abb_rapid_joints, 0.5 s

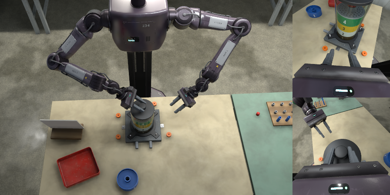R joints 30 48 -49 122 -52 -13 -124, 404 4 238, 19 74 -64, 97 -26 0, 39. L joints 59 83 -109 119 -10 11 -137, 359 187 135, 29 -71 -65, -93 -38 0, 44. Torso joints 809. Base. Camera 1251 -11 1643, -54 2 -84, 4 100 0
T_ROB_R: MoveAbsJ [30.3,48.5,-48.6,121.9,-51.8,-13.4,-124.0], vmax, fine, tool0;
T_ROB_R: g_MoveTo 39.2;
T_ROB_L: MoveAbsJ [59.2,83.5,-108.7,118.6,-10.5,11.4,-136.7], vmax, fine, tool0;
T_ROB_L: g_MoveTo 43.8;
Set_torso [809.5];
Set_base [0.0,0.0,0.0];

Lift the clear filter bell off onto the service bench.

T_ROB_R: MoveAbsJ [34.6,48.9,-46.1,125.6,-56.7,-12.1,-116.6], vmax, fine, tool0;
T_ROB_R: g_MoveTo 29.3;
T_ROB_L: MoveAbsJ [59.2,83.5,-108.7,118.6,-10.4,11.4,-136.7], vmax, fine, tool0;
